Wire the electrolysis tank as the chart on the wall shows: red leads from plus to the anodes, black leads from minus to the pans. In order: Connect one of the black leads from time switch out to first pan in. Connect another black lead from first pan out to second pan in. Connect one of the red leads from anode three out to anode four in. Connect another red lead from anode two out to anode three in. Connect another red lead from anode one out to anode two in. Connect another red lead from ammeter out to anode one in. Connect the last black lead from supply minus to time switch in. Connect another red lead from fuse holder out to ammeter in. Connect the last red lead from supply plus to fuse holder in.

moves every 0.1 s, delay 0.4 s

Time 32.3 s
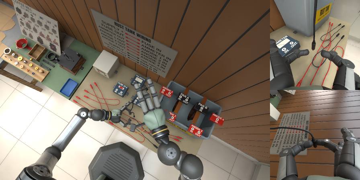C574 R508647292466509594497400508005t500486628i523578645m500509632r477578645e561704200 L491775282590545500500500400030t500525629i523398629m500477630r477398629e382740223

L506499501501500500500t500499501i500500499m500502501r500500499
Lt500498500i500501500m500504499r500501500
Lt500495498i500504503m500508497r500504503
Lt500499500i500498499m500501501r500498499
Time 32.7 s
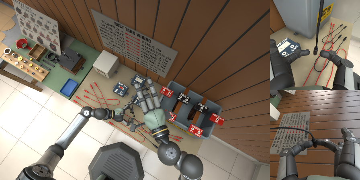C574 R508647292466509594497400508005t500486628i523578645m500509632r477578645e561704200 L498775285589545500500501400023t500521628i523398630m500481629r477398630e387740226

Lt500497501m500503502
Lt500497501m500501503
Lt500496501m500503501
Lt500496500m500505500
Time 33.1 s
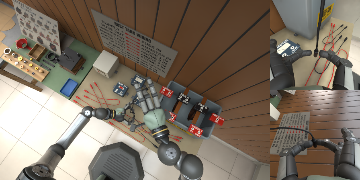C574 R508647292466509594497400508005t500486628i523578645m500509632r477578645e561704200 L497775284589545501500502400013t500518627i523401632m500487627r477401632e387740226

Lt500496500m500505500
Lt500499500m500500501
Lt500497498i500502502m500506496r500502502
Lt500492494i500505504m500514490r500505504
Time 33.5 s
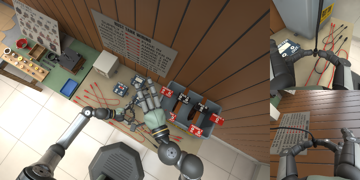C574 R508647292466509594497400508005t500486628i523578645m500509632r477578645e561704200 L498775285589545501500502400009t500515629i523397629m500488630r477397629e387740226

Lt500489492i500506505m500519486r500506505
Li500506505m500517488r500506505
Lt500488493i500506505m500519488r500506505
Li500506505r500506505
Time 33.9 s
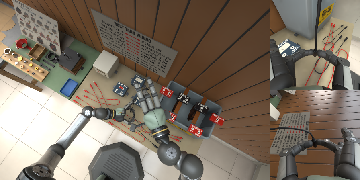C574 R508647292466509594497400508005t500486628i523578645m500509632r477578645e561704200 L498775285589545501500502400006t500514629i523399631m500490630r477399631e387740226

Li500507505r500507505
hold
Le491495511
L499500500i500503502r500503502e480488520
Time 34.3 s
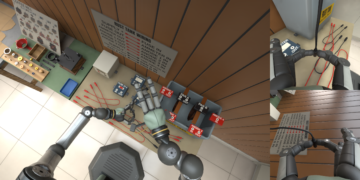C574 R508647292466509594497400508005t500486628i523578645m500509632r477578645e561704200 L498775285589545501500502400006t500514629i523406636m500490630r477406636e387740226

Le477485525
L499500499500500500500e478483526
Le480483526
Le482481526
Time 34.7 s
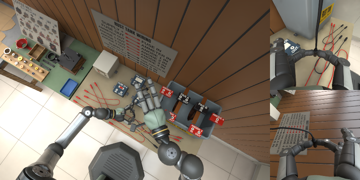C574 R508647292466509594497400508005t500486628i523578645m500509632r477578645e561704200 L498775285589545501500502400006t500514629i523411640m500490630r477411640e383738230

L499499499e485481526
Le488480525
Le490480525
Le493480525
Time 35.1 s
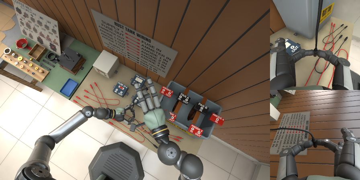C574 R508647292466509594497400508005t500486628i523578645m500509632r477578645e561704200 L498775285589545500500502400006t500514629i523413641m500490630r477413641e373730241

L499500500e495484520
Le499491511
hold
hold
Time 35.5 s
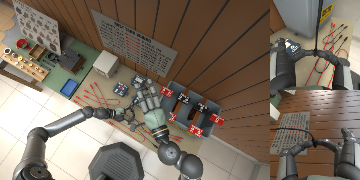C574 R508647292466509594497400508005t500486628i523578645m500509632r477578645e561704200 L498775285589545500500502400006t500514629i523413641m500490630r477413641e368721251

L500499498
hold
R505503500499500501500 L498498503500499501500
R513509502498501503500 L495496511500497501500
R524517504498501505500 L495495522500492501500
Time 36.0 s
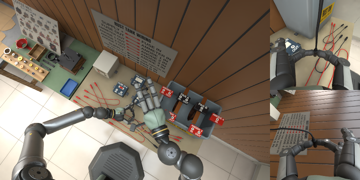C574 R508647292466509594497400508005t500486628i523578645m500509632r477578645e561704200 L497775285589545500500502400006t500514629i523413641m500490630r477413641e367719254

R534525507497501507500 L498494532500487502500
R540529508496501508500 L503494536500484502500
R542531509496501508500e498519479 L506494538500483502500
R541531509496501508500 L507496537499483501500
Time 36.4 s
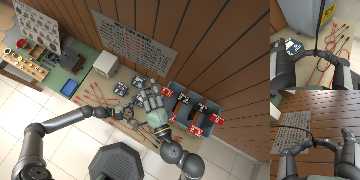C574 R514651294466510594501401511005t500486628i523578645m500509632r477578645e561708196 L496774290589546505505501400006t500514629i523413641m500490630r477413641e367718254

R540531509496501509500 L508497538500482500500
R540530509496501508500 L509498537500482500500
R541531509496502508500 L511497537500482500500e525510502
R542531510496502508500 L512498537501482500500
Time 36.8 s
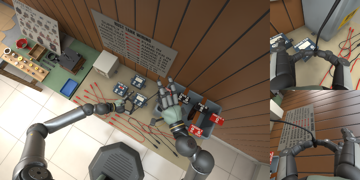C574 R531665298466512593513402517005t500486628i523578645m500509632r477578645e561716187 L497772307584548526529500404006t500514629i523413641m500490630r477413641e371721254

R541531510496502508500 L512500536501483500500
R540531510495502508500 L513501537501483499500
R540530509495502508500 L514502536502482498500
R536527508496501507500 L512504531502484498500
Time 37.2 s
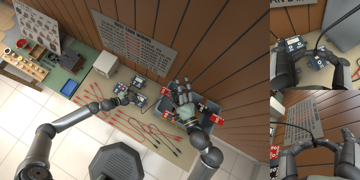C574 R549679303466513593525406523005t500486628i523578645m500509632r477578645e562718181 L501772324574548546553500415006t500514629i523413641m500490630r477413641e381726254

R527520505497501506500 L509506521502488499500e530504501
R515512503 L504506511501493499500
R505504501 L501502503501497499500
R499500499500501500500
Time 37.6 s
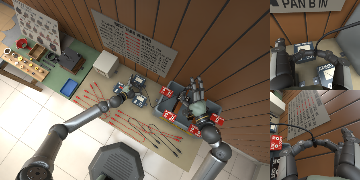C574 R566692307466515593537411528005t500486628i523578645m500509632r477578645e565716181 L506773340562546564572499431006t500514629i523413641m500490630r477413641e396731253

hold
hold
L497505503500500501500t500486490m500522484
L495509505499500502500t500482487m500526479
